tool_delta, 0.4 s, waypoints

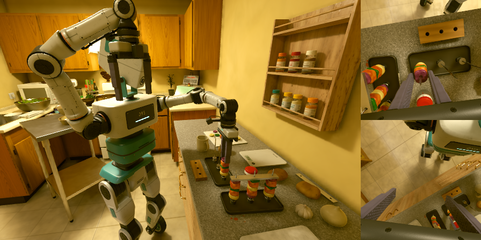R -165 103 587, 0 100 0, 54 0 84, 128. L 209 443 684, 1 100 0, -11 0 99, 38. Base. Camera 1487, -1 33 94, 100 2 0

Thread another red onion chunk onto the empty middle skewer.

L500500483500500500506 B500500500
